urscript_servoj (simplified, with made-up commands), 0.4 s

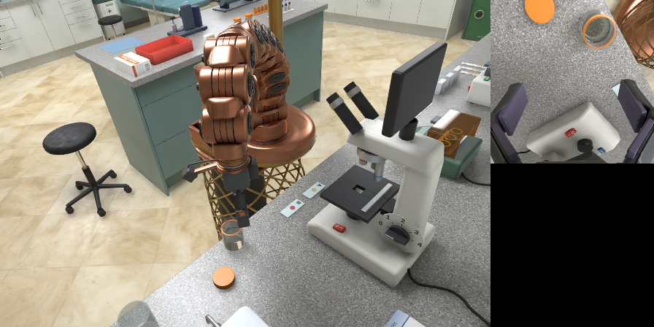R joints 23 13 17 9 -26 33 -105, 424 -453 179, -1 1 -100, -82 57 1, 96. Torso joints 582. Camera 857 -768 717, -62 49 -61, 68 73 -10
servoj([0.4037, 0.2220, 0.2923, 0.1567, -0.4530, 0.5840, -1.8320])
rq_move(0)
set_torso([0.582])

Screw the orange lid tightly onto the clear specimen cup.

servoj([0.4604, 0.3180, 0.2999, 0.0825, -0.3360, 0.5873, -2.2739])
